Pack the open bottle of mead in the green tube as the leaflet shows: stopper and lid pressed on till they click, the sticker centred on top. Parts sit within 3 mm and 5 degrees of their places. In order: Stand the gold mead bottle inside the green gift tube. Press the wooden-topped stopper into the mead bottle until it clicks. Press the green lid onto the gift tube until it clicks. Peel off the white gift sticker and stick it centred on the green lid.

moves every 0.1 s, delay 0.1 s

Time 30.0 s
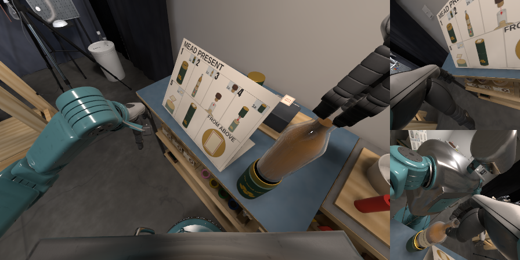C554 R544530280500600500416500445018t515530624i522562625m503564625e614528283 L458592318500600500502500400096t515512623i521394624m504394625e400584273

R500505500
R500505500
R500504500
R500503500
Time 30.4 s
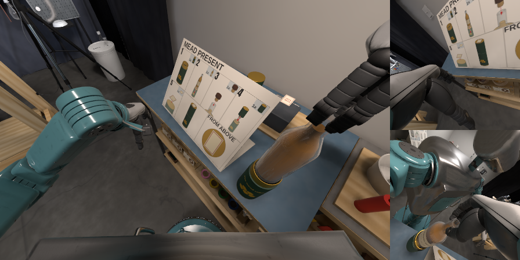C554 R544533280500600500416500445018t515530624i522562625m503564625e615529282 L458592318500600500502500400096t515512623i521394624m504394625e400584273

hold
hold
hold
R500502499
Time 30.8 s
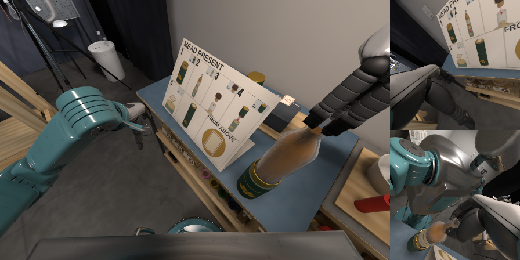C554 R544534280500600500416500445018t515530624i522562625m503564625e615530282 L458592318500600500502500400096t515512623i521394624m504394625e400584273

R500507499
R500515500
R500521500e507508492
R500528500
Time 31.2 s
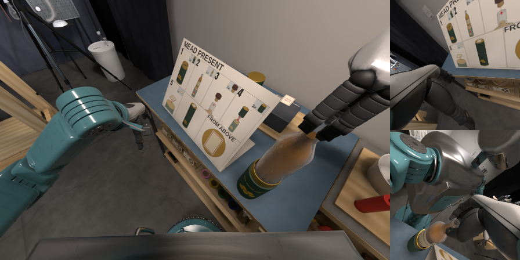C554 R544538280500600500416500445018t515530624i522562625m503564625e616532281 L458592318500600500502500400096t515512623i521394624m504394625e400584273

R500532499
R500534499
R500533500
R500531500
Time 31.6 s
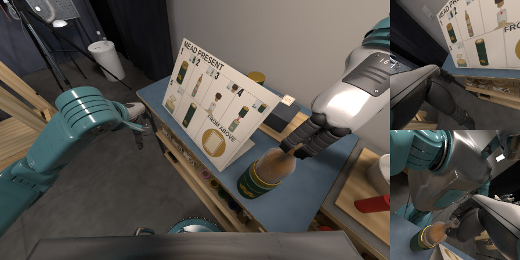C554 R544552280500600500416500445018t515530624i522562625m503564625e620539276 L458592318500600500502500400096t515512623i521394624m504394625e400583273

R500527500
R500520499
R500514499
R500510500
